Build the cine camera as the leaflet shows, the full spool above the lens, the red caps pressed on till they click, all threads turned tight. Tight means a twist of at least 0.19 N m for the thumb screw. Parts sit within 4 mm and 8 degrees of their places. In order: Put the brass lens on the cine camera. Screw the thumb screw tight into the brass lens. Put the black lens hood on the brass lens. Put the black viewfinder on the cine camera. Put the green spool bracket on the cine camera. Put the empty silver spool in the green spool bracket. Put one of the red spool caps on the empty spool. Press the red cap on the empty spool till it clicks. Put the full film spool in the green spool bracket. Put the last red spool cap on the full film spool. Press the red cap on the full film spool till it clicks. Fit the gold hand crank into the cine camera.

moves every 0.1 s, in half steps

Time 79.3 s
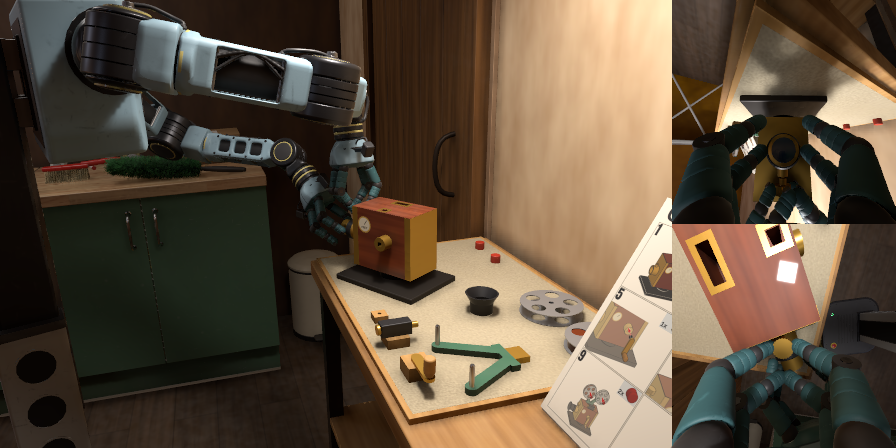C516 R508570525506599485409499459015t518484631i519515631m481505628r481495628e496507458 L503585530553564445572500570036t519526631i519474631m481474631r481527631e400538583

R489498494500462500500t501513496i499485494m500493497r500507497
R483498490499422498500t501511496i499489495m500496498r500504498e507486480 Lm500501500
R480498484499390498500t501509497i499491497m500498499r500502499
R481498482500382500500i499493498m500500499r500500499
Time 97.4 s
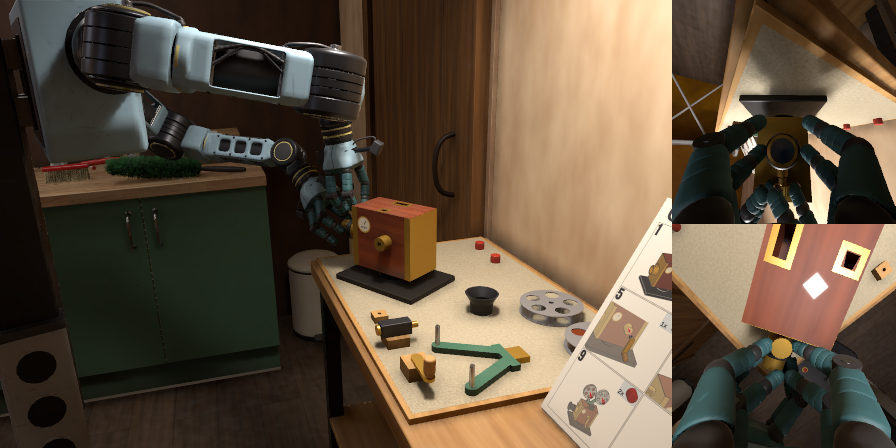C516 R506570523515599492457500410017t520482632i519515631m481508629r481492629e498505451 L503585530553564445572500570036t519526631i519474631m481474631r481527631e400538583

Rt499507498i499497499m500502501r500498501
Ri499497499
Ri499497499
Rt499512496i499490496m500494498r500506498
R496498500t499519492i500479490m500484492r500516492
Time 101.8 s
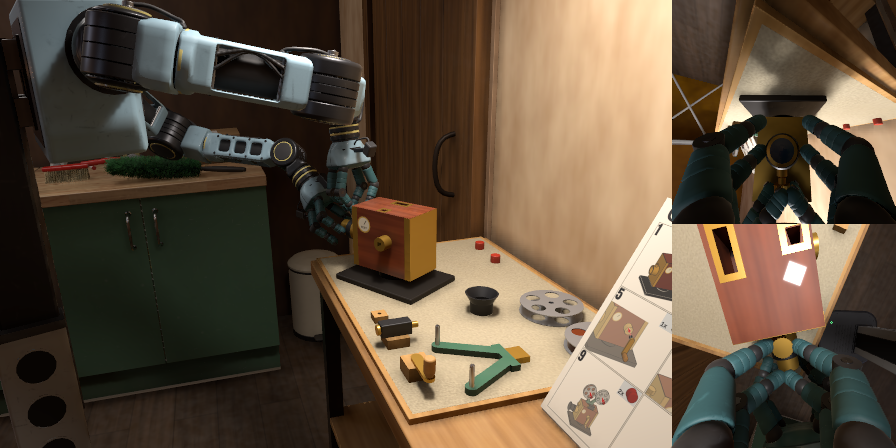C516 R507570525510599486421500439016t519483631i519515631m481506628r481494628e496507457 L503585530553564445572500570036t519526631i519474631m481473631r481527631e400538583

R481498482500382500500t500508498i499493498m500500501r500500499e510484461
R485498485500410500500t499508498i499494498m500501501r500499500
R486498493500448500500t499507498i500496499m500502501r500499501
R488498498500478500500i500497499r500498501 Lm500502500
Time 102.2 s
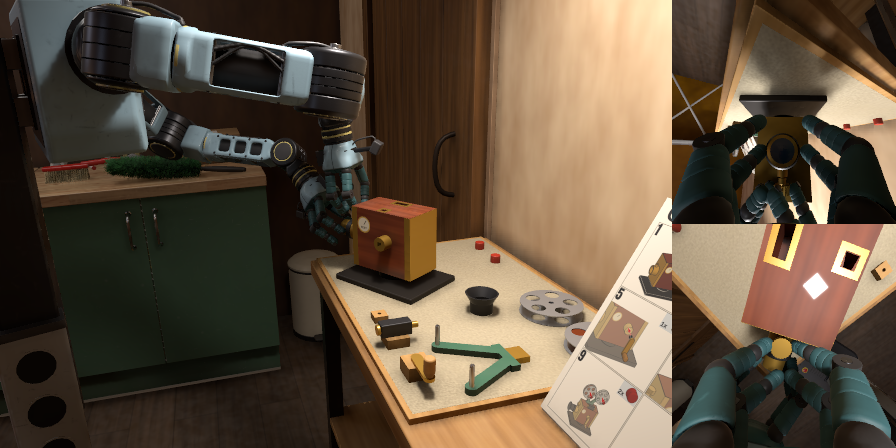C516 R506570523515599492456500410017t520482632i519515631m481507629r481492629e498505451 L503585530553564445572500570036t519526631i519474631m481474631r481527631e400538583

Rt499507498m500502500
Ri500497499
Rr500498500
Rt499512496i500490497m500494498r500506498
R496498500t499519492i500480491m500484492r500516492
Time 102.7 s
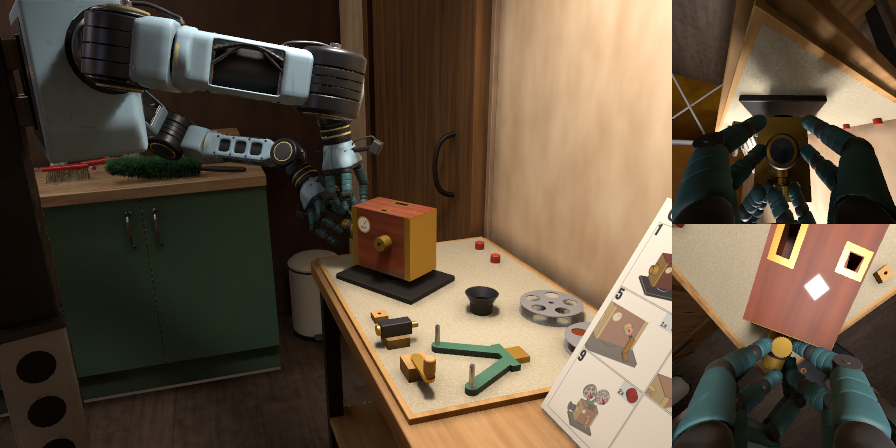C516 R506570523516599493459500409017t520482632i519515631m481509629r481491629e498504451 L503585530553564445572500570036t519526631i519474631m481473631r481527631e400538583

R497498503500522500500t499526487i500470484m500475485r500525485
R502498510500562500500m500478486 Lm500503500
R505498513500598500500
R511498515500622500500t499523489i501470484
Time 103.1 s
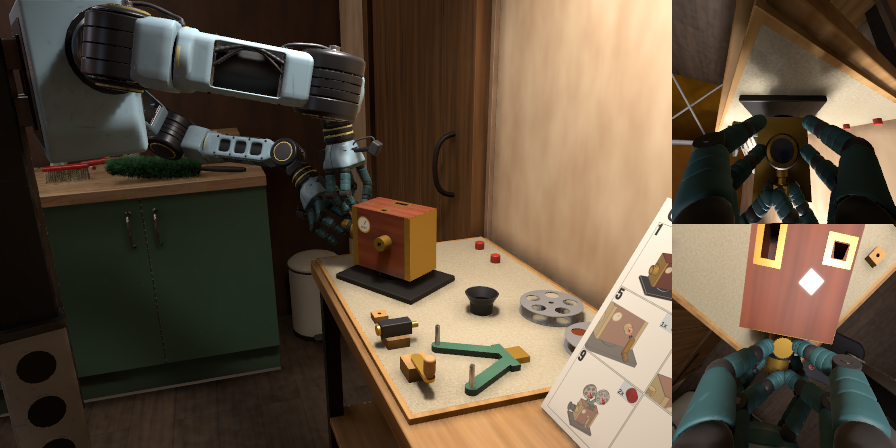C516 R506570524513599489438500421015t518484631i519515631m481505628r481495628e497506454 L503585530553564445572500570036t519526631i519474631m481474631r481527631e400538583

R509498511500610500500i501470483r500521487
R505498507500574500500
hold
hold
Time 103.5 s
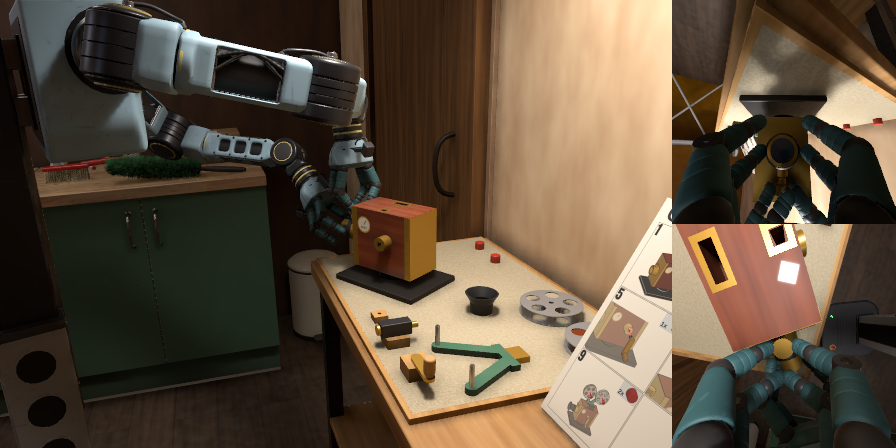C516 R508570525507599484409499458015t517484631i519515631m481505628r481495628e496507458 L502585530553564445572500570036t519526631i519474631m481474631r481527631e400538583

hold
hold
Rt501521490i500473486m500482489r500518489
R493498499500496500500t501516493i500480491m500489494r500512494 Lm500502499
R489498494500462500500t501513495i500485494m500493497r500507497
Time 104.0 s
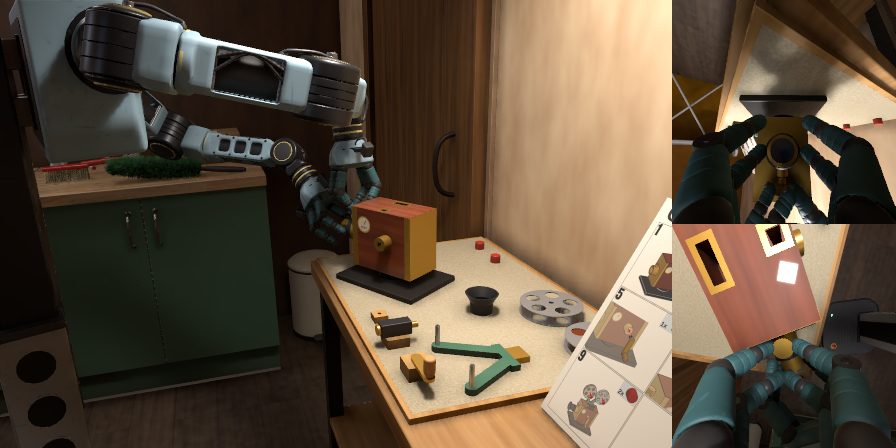C516 R508570525507599484409500458015t517484631i519515631m481505628r481495628e496507458 L502585530553564445572500570036t519526631i519474631m481474631r481527631e400538583

R483498490502424499500t501511496i500488495m500496498r500504498
R479498487502392499500t501509497i500491497m500499499r500502499e510484467
R480498483502382499500t500508498i500493498m500501500r500500499
R484498487500410500500i500494498r500499500
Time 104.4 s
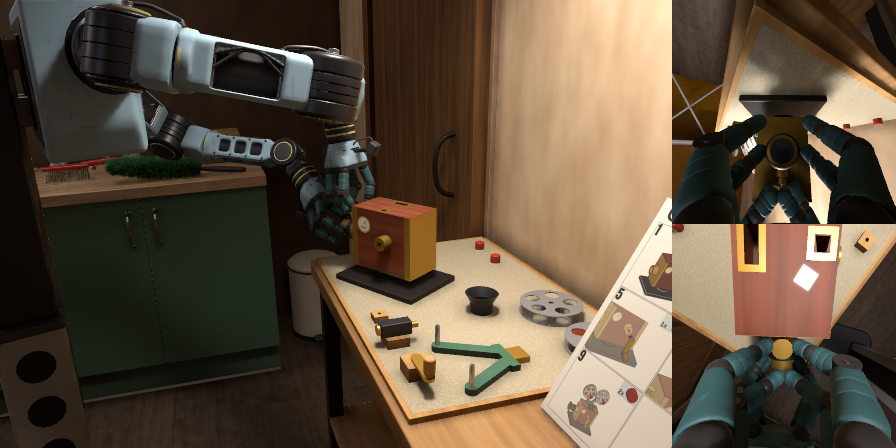C516 R507570524514599490438500421016t519483631i519515631m481507628r481493628e497506453 L503585530553564445572500570036t519526631i519474631m481474631r481527631e400538583

R486498493500446500500t499507498i500496499m500501501r500498501
Ri500497499m500502501
Rt499507498r500498501
Ri500497499
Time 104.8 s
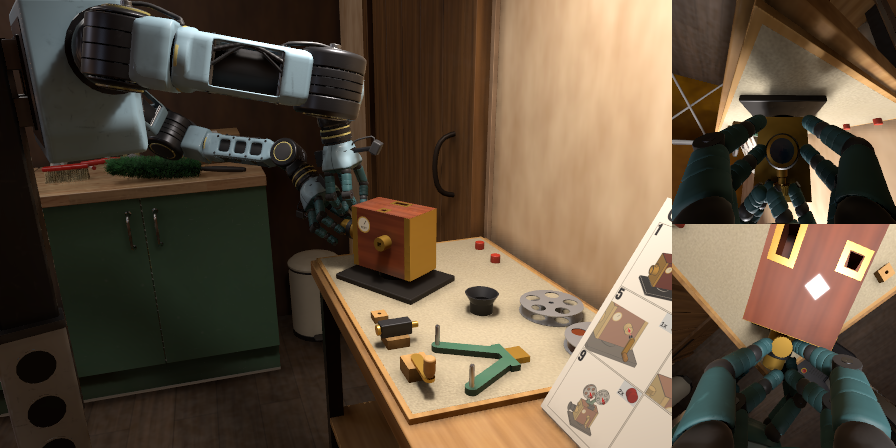C516 R506570523516599493459500409018t519482632i519515631m481508629r481491629e498505451 L503585530553564445572500570036t519526631i519474631m481474631r481527631e400538583

Rm500502501
R496498500t499512496i500490497m500494498r500506498
Rt499519492i500479491m500484492r500516492 Lm500503500
R497498503498524501500t499525488i500470484m500475485r500525485
R502498510498562501500i500470483r500522486
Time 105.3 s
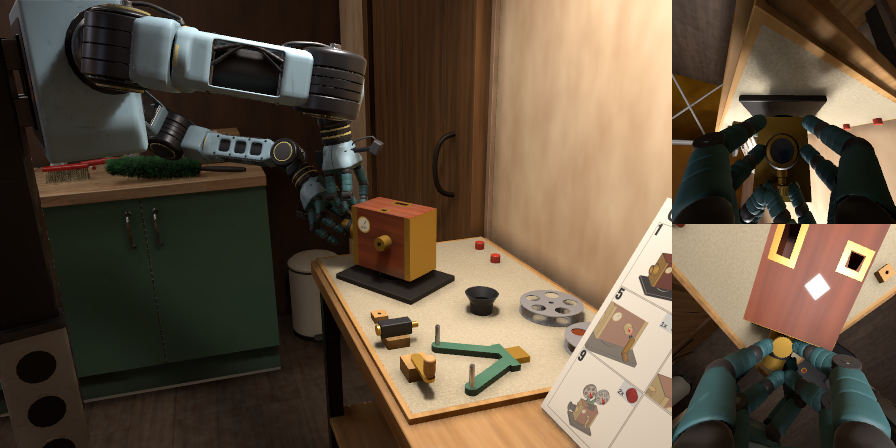C516 R506570523515599493457500410016t519483631i519515631m481505628r481495628e498505451 L503585530553564445572500570036t519526631i519474631m481473631r481527631e400538583

R506498515500600500500 Lm500503500
R511498515500622500500
R509498511500610500500t501523489
R505498507500574500500
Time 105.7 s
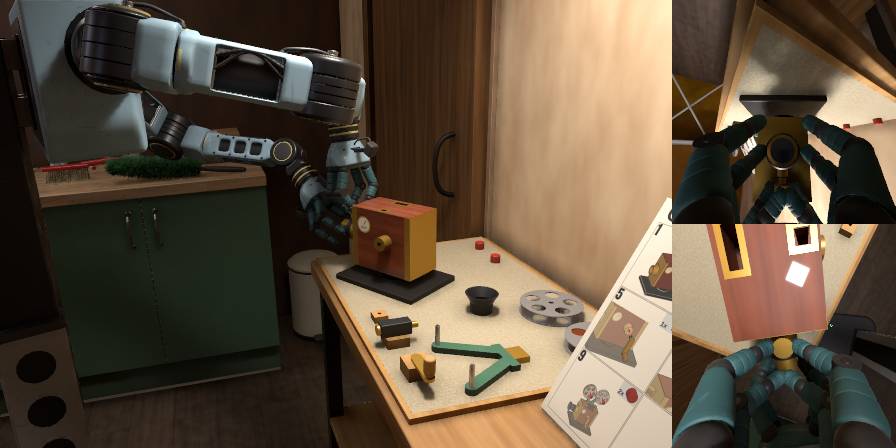C516 R508570525509599486416499446015t517484631i519515631m481505628r481495628e496507457 L502585530553564445572500570036t519526631i519474631m481474631r481527631e400538583

hold
hold
hold
hold
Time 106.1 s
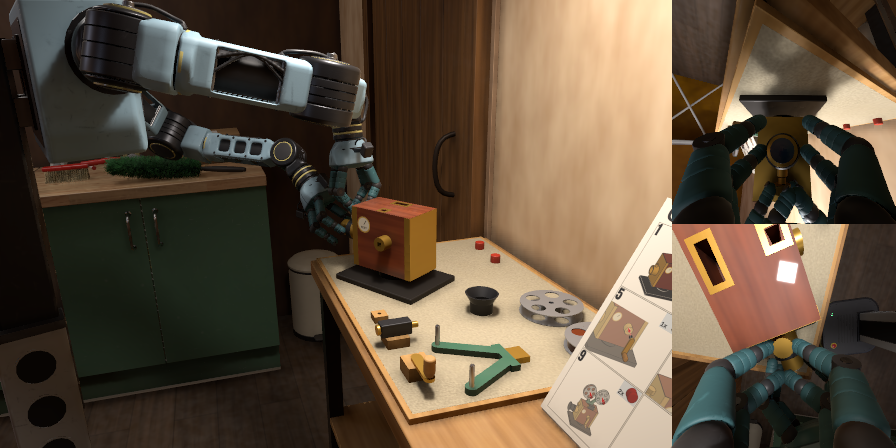C516 R508570525506599484409500459015t518484631i519515631m481505628r481495628e496508458 L502585530553564445572500570036t519526631i519474631m481474631r481527631e400538583

Rt501521491i500473486m500482489r500518489
R495498498500496500500t501516494i500480491m500488494r500511494
R489498494500462500500t501513495i499485493m500493496r500507496 Lm500502500
R483498490500422500500t501511496i499488495m500496498r500504498e507488475
R480498484500390500500t501509497i499491496m500499499r500502499e510482463
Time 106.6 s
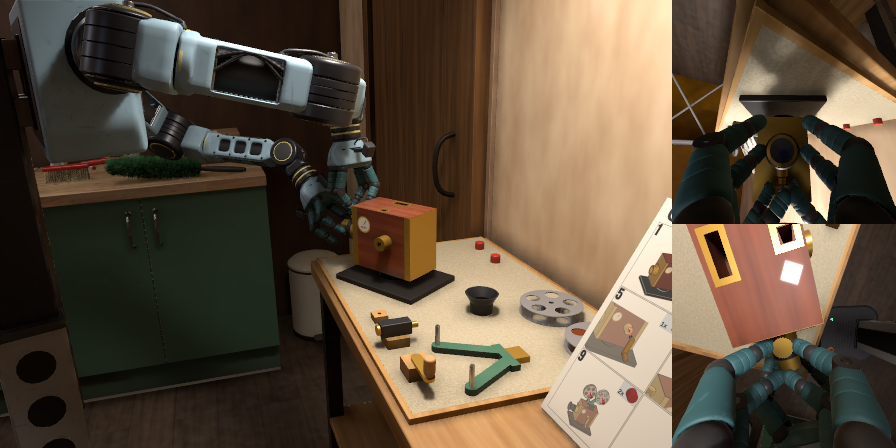C516 R507570525509599486416500445016t519483631i519515631m481506628r481494628e496507457 L502585530553564445572500570036t519526631i519474631m481473631r481527631e400538583

R481498482500382500500t500508498i499493498m500500499r500501500
R485498485500410500500t499508498i499494498m500501500r500499500
R488498492500448500500t499507498i499496499m500501501r500498501
R490498498500478500500m500501501r500498501
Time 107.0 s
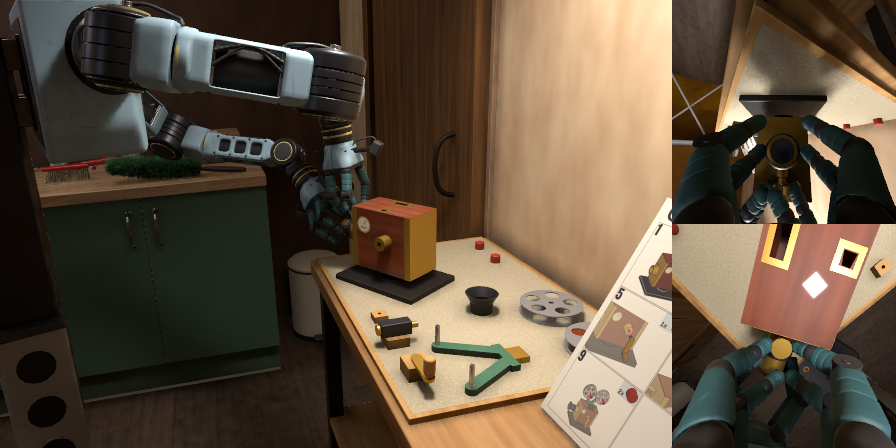C516 R506570523515599492456500410017t520482632i519515631m481508629r481493629e498505451 L503585530553564445572500570036t519526631i519474631m481473631r481527631e400538584

Rt499507498i500497499m500502501r500498501
Rr500498501
Lm500503499
Rt499512496i500490497m500494498r500506498
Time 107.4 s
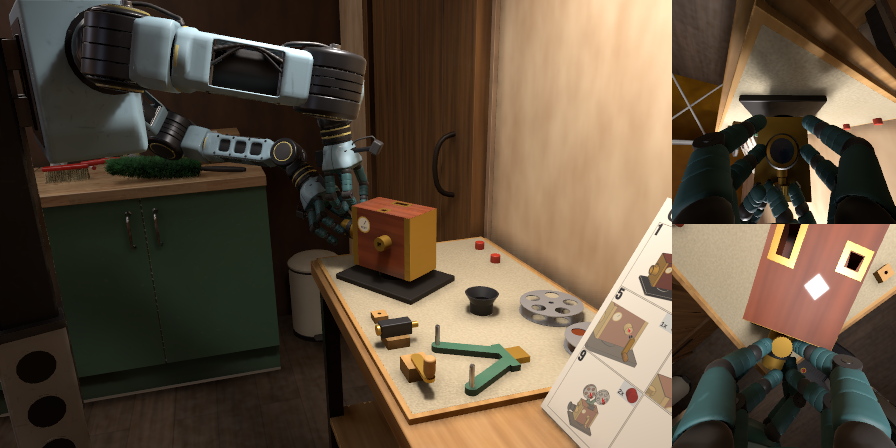C516 R506570523515599493459500409018t519482632i519515631m481509629r481491630e498505451 L502585530553564445572500570036t519526631i519474631m481474631r481527631e400538583

R496498500t499519492i500479491m500484492r500516492
R497498503500524500500t499525488i500470484m500475485r500525485
R501498508500562500500
R505498513500598500500r500521486
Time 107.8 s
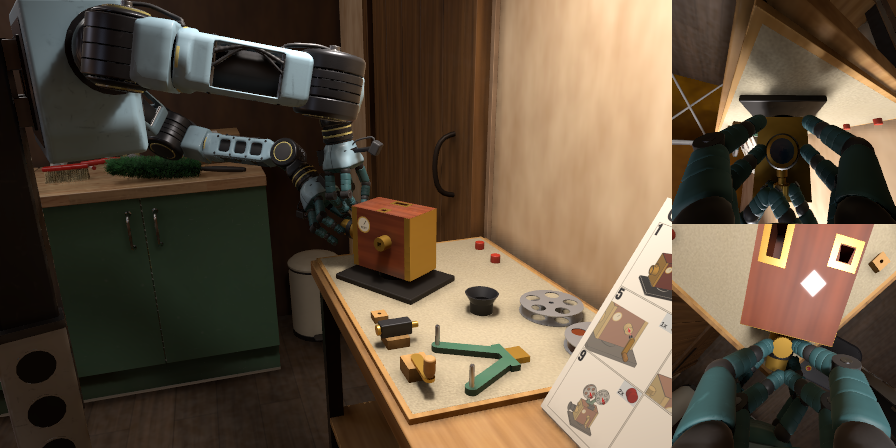C516 R506570524514599491444500417015t518483631i519514631m481505628r481495628e497505452 L503585530553564445572500570036t519526631i519474631m481474631r481527631e400538583

R511498515500622500500
R509498511500610500500
R505498507500574500500
hold
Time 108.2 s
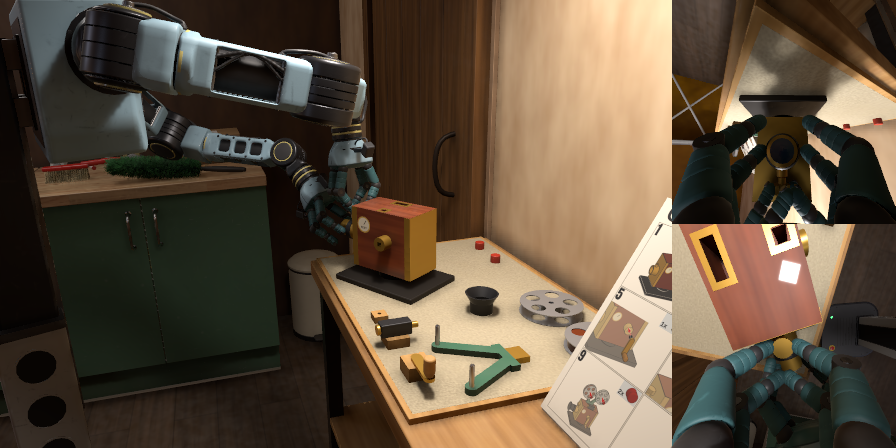C516 R508570525507599485410499457015t518484631i519514631m481505628r481495628e496508458 L503585530553564445572500570036t519526631i519474631m481474631r481527631e400538583

hold
hold
R496498500500504500500 Lm500503500
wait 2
Rt501521490i499474486m500482489r500518489
R495498498500496500500t501516494i499480491m500488494r500511494
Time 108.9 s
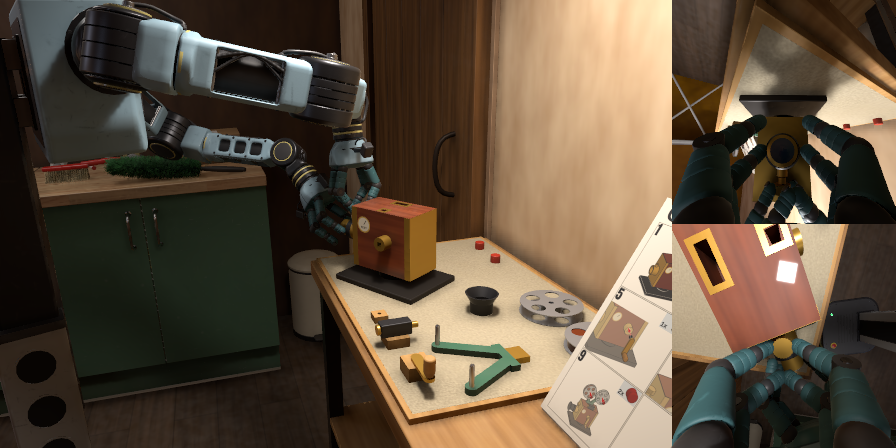C516 R508570525506599484409499459015t518484631i519514631m481505628r481495628e496508458 L502585530553564445572500570036t519526631i519474631m481474631r481527631e400538583

R489498494500462500500t501513495i499485493m500493496r500507496
R483498490500422500500t501511496i499489495m500496498r500504498e508486477
R480498484500390500500t501509497i499491497m500499499r500502499
R481498482500382500500t500508498i499493498m500501500r500500499
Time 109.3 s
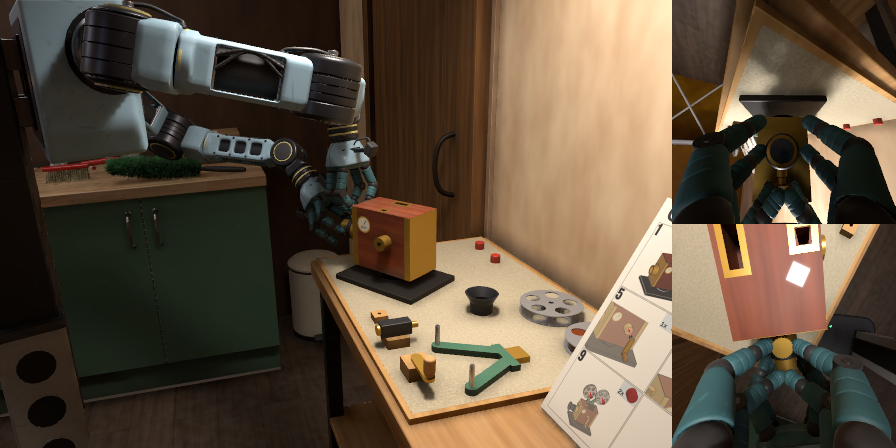C516 R507570524511599487426500433017t519483631i519515631m481506628r481494628e497506455 L502585530553564445572500570036t519526631i519474631m481474631r481527631e400538583

R485498485500410500500i499494498r500499500
R486498493500448500500t499507498i499496499m500501501r500498501
R490498498500478500500i499497499m500502501
Rt499507498r500498501
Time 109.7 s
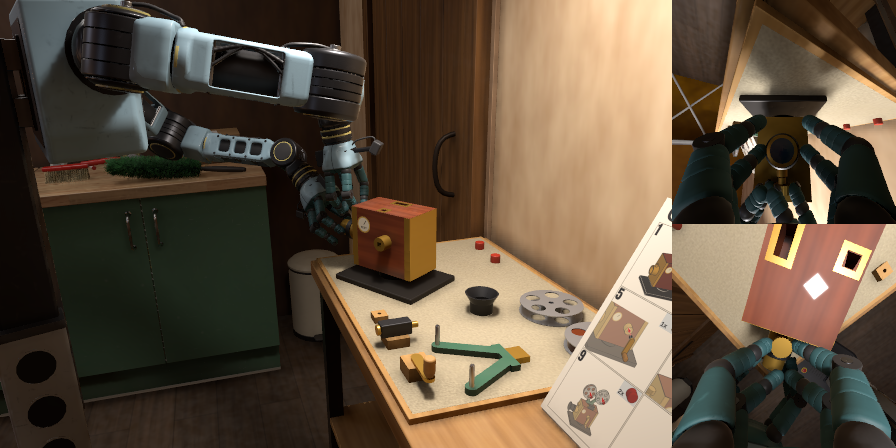C516 R506570523515599493457500410017t520482632i519515631m481508629r481492629e498505451 L502585530553564445572500570036t519526631i519474631m481474631r481527631e400538584

hold
Lm500503499
Rt499512496i500490497m500494498r500506498
R496498500t499519492i500480491m500484492r500516492
R499498503500522500500t499526487i500470484m500476485r500525485
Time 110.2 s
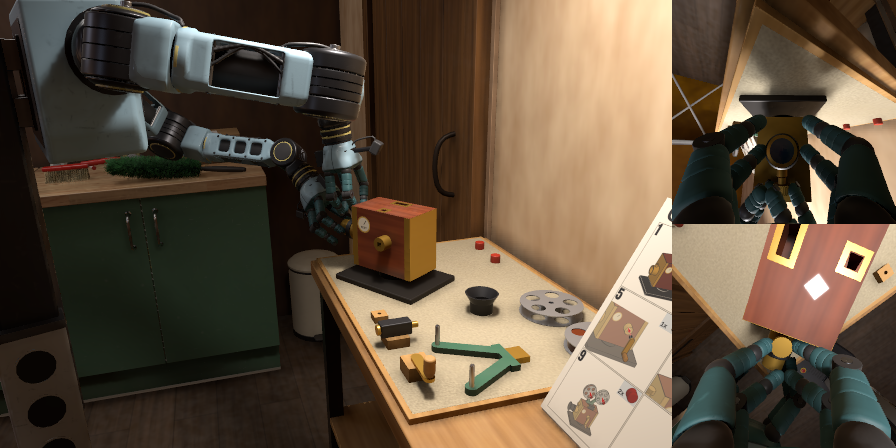C516 R506570523515599493458500409016t519482632i519515631m481506628r481494629e498505451 L502585530553564445572500570036t519526631i519474631m481474631r481527631e400538584

R502498510500562500500r500522486
R505498513500598500500
R511498515500622500500t500523489m500479487
R509498511500610500500
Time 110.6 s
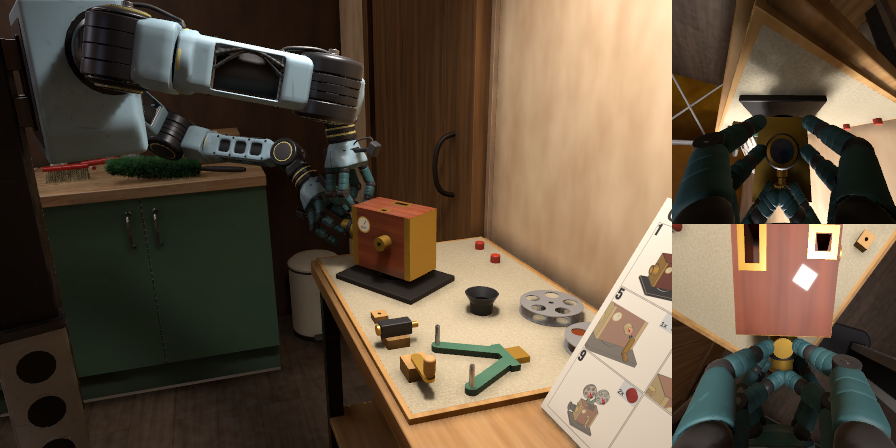C516 R507570525511599487426499433015t518484631i519515631m481505628r481495628e497507455 L502585530553564445572500570036t519526631i519474631m481474631r481527631e400538584

R505498507500574500500
hold
Lm500503500
hold
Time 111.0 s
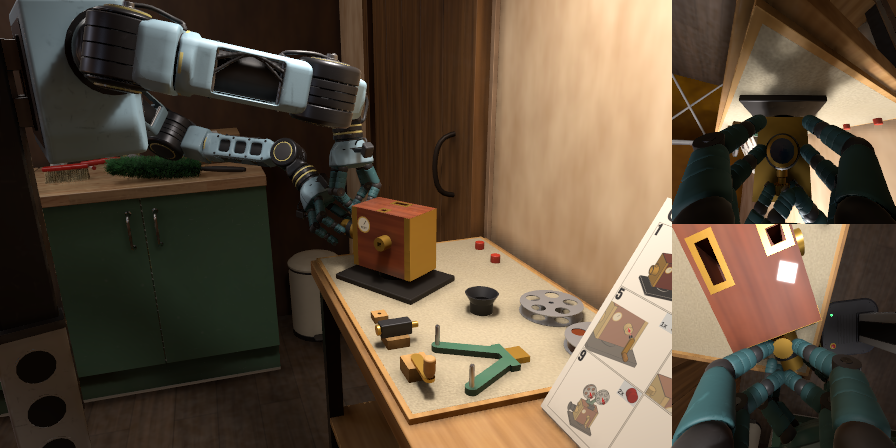C516 R508571525506599484409499459015t518484631i519515631m481505628r481495628e496508458 L503585530553564445572500570036t519526631i519474631m481474631r481527631e400538584

hold
Rt501521490i500473486m500482489r500518489
R495498498500496500500t501516494i500480491m500489494r500512494
R489498494500464500500t501513496i500485494m500493497r500507497e503492492
R483498490502424499500t501511496i499488495m500496498r500504498e508486477
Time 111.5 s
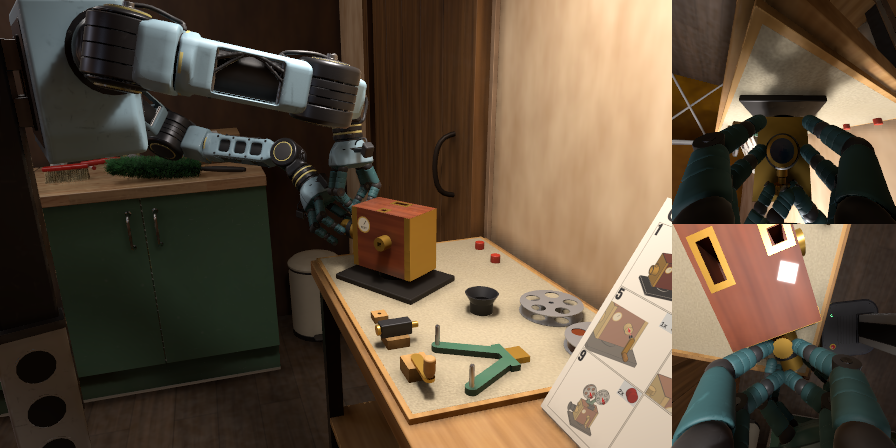C516 R508570525507599485411499455016t518483631i519515631m481506628r481494628e496508458 L502585530553564445572500570036t519526631i519474631m481474631r481527631e400538583

R480498484502392499500t500509497i499491497m500498499r500501499
R481498482502382499500t500508497i499493498m500500499r500500499
R486498487500410500500i499495498m500501500r500499500
R486498493500446500500t499507498i500496499m500502501r500499501
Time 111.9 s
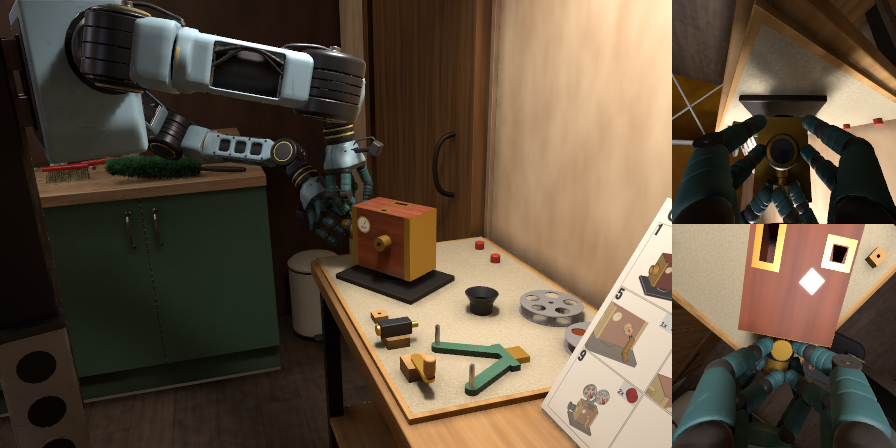C516 R506570523514599492450500414017t520482631i519515631m481507628r481493628e497505451 L503585530553564445572500570036t519526631i519474631m481474631r481527631e400538583

Rr500498501
Rt499507498i500497499m500502501
hold
Rr500498501
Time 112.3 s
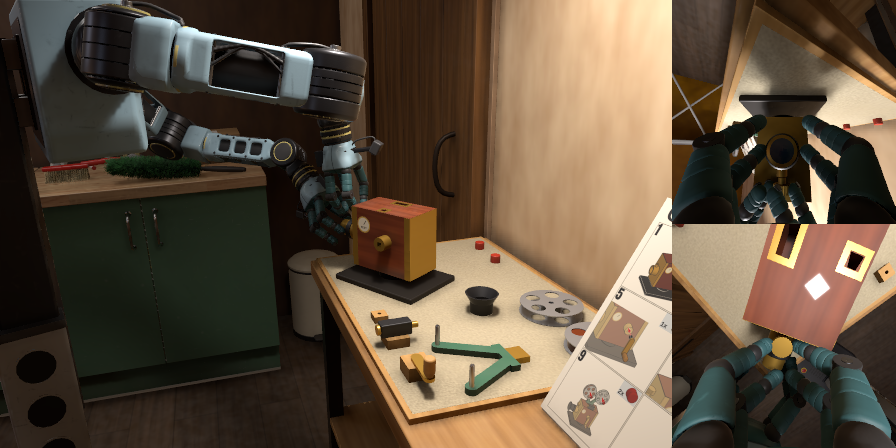C516 R506570523515599493458500409018t519482632i519516631m481509629r481491629e498505451 L502585530553564445572500570036t519526631i519474631m481474631r481527631e400538583

Rt499512496i500490496m500494498r500506498
R496498500t499519492i500479491m500484492r500516492
R497498503498524501500t499525488i500470484m500476485r500525485
R501498508498562501500i500470484m500478486
R505498513498598501500
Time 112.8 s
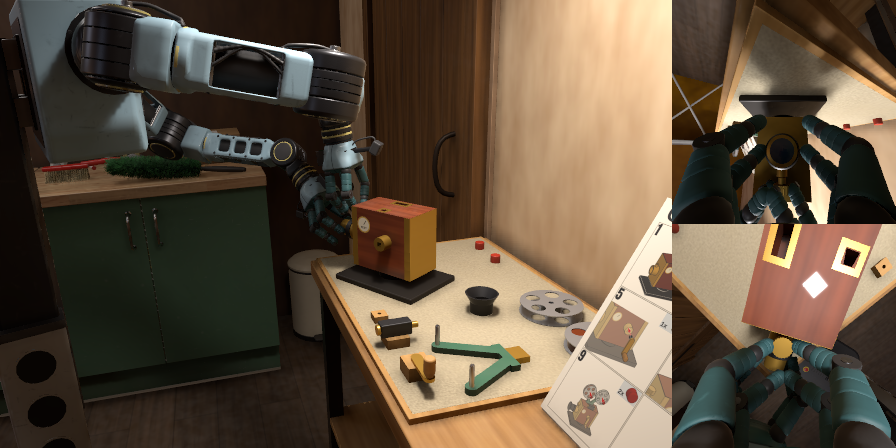C516 R506570523514599491449500414015t519483631i519514631m481505628r481495628e497506452 L502585530553564445572500570036t519526631i519474631m481474631r481527631e400538583

R510498513500622500500 Lm500503499
R509498511500610500500
R505498507500574500500
hold
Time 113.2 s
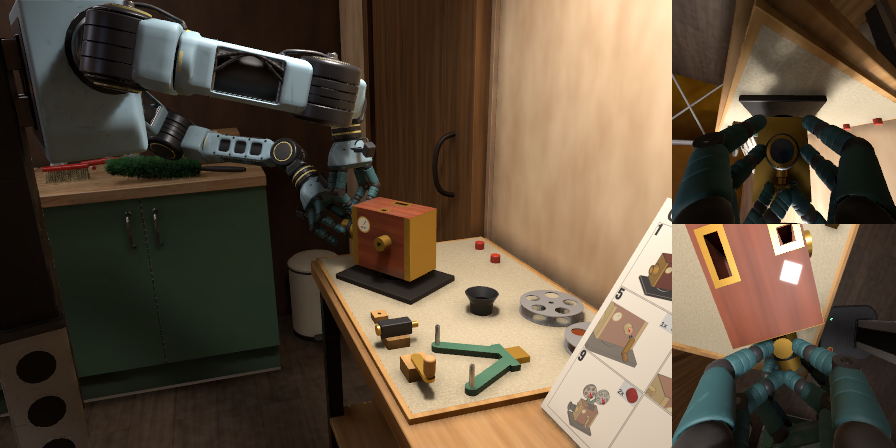C516 R508571525507599485411499455015t518484631i519515631m481505628r481495628e496508458 L503585530553564445572500570036t519526631i519474631m481474631r481527631e400538583

hold
hold
hold
R495498498500504500500t501521491i500473486m500482490r500518489 Lm500503500
R493498499500498500500t501516494i500480491m500489494r500512494
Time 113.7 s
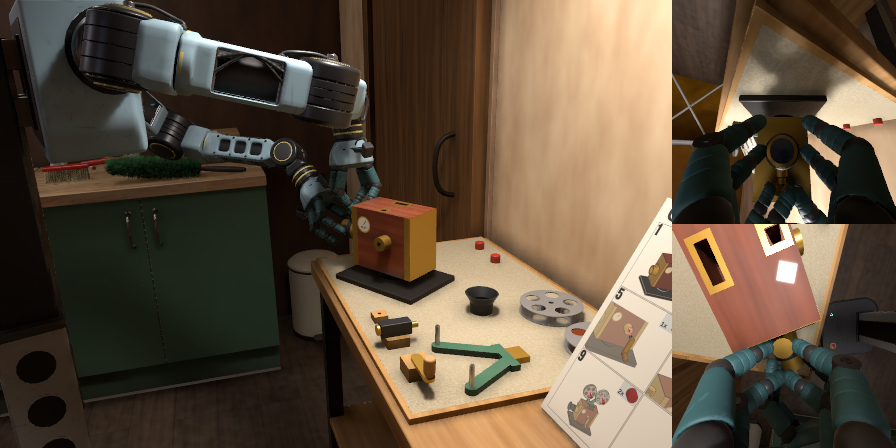C516 R508571525506599484409499459015t518484631i519515631m481505628r481495628e496508458 L503585530553564445572500570036t519526631i519474631m481474631r481527631e400538583

R489498494500464500500t501513496i500485494m500493497r500507497e504490490
R483498490502424499500t501511496i500488495m500496498r500504498e509484479
R480498484502390499500t500509497i500491497m500499499r500502499 L495498498
R480498483500382500500t500508498i500493498m500500499r500500499
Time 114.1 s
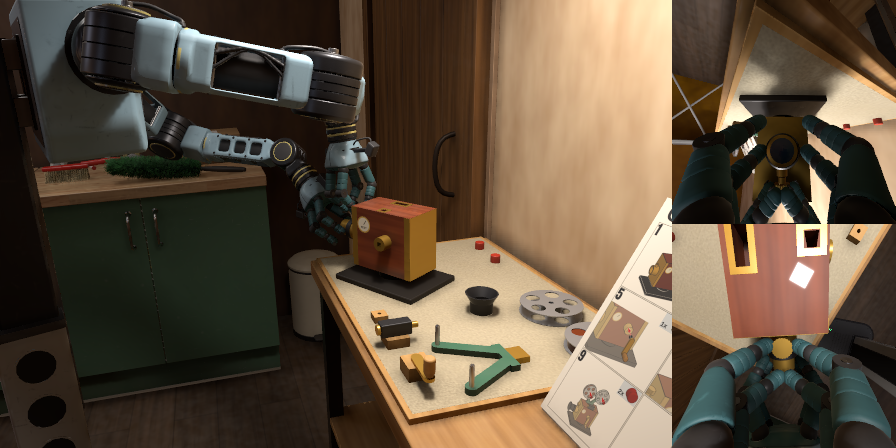C516 R507570524512599489432500427016t519483631i519515631m481507628r481494629e497506455 L502585530553564445572500570036t519526631i519474631m481474631r481527631e400538583

R484498487500410500500t499508498i500494498m500501500r500499500
R486498493500448500500t499507498i500496499m500501501r500498501
Rm500502501
Rt499507498i500497499r500498501 Lm500502500
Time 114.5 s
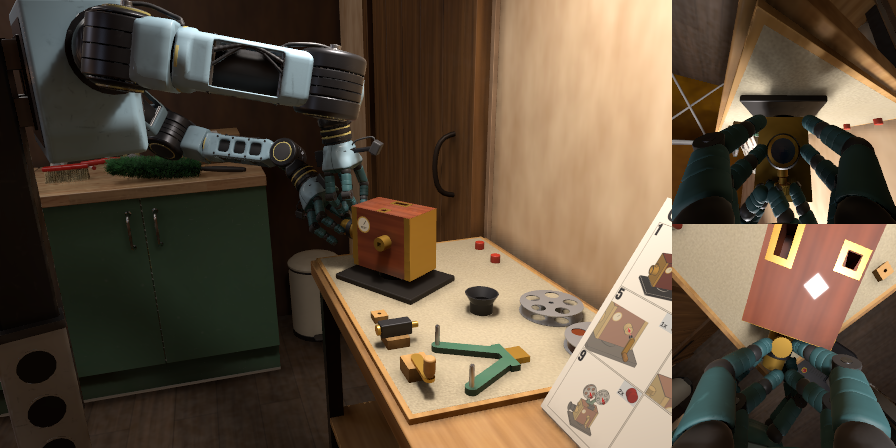C516 R506570523515599493457500410017t519482632i519515631m481508629r481492629e498505451 L502585530553564445572500570036t519526631i519474631m481474631r481527631e400538584

Rm500502501
hold
Rt499512496i500490497m500494498r500506498
R494498500t499519492i500480491m500484492r500516492 Lm500501500
R497498503500522500500t499526488i500470484m500475485r500525485
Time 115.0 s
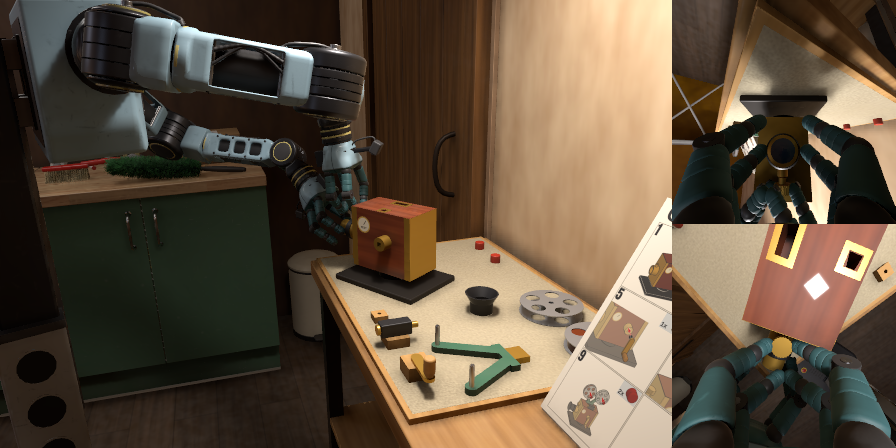C516 R506570523515599493457500410016t519483632i519514631m481506628r481494628e498505451 L502585530553564445572500570036t519526631i519474631m481474631r481527631e400538584

R502498510500560500500
R506498515500598500500t499525488i501471484 Lm500501499
R511498515500622500500t500524488r500521486
R509498511500610500500i501470483
